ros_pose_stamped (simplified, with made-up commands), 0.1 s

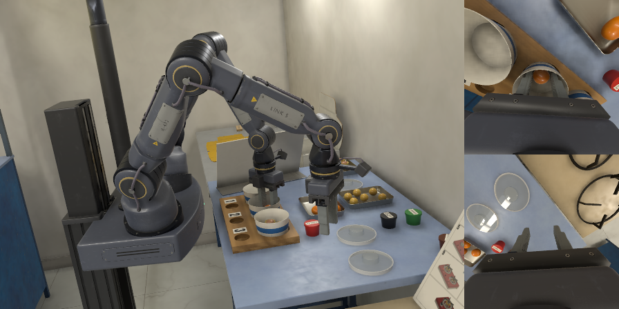R 503 -319 991, 1 1 -100, -50 -86 -1, 49. L 384 44 891, 0 0 -100, 64 -77 0, 38. Base. Camera 329 -1271 1472, -3 96 -29, 99 0 -11
right_pose: {position: {x: 0.5027, y: -0.3189, z: 0.9909}, orientation: {x: -0.966, y: 0.260, z: -0.002, w: 0.003}}
right_gripper: {position: 0.0493}
left_pose: {position: {x: 0.3838, y: 0.0436, z: 0.8905}, orientation: {x: 0.940, y: 0.341, z: 0.001, w: 0.002}}
left_gripper: {position: 0.0380}
base: {forward: 0.0000, left: 0.0000, turn_left: 0.000}

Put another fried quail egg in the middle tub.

right_pose: {position: {x: 0.5024, y: -0.3186, z: 0.9912}, orientation: {x: -0.966, y: 0.260, z: -0.002, w: 0.003}}
left_pose: {position: {x: 0.3858, y: 0.0447, z: 0.9330}, orientation: {x: 0.940, y: 0.341, z: -0.001, w: -0.003}}
base: {forward: 0.0001, left: -0.0001, turn_left: 0.000}
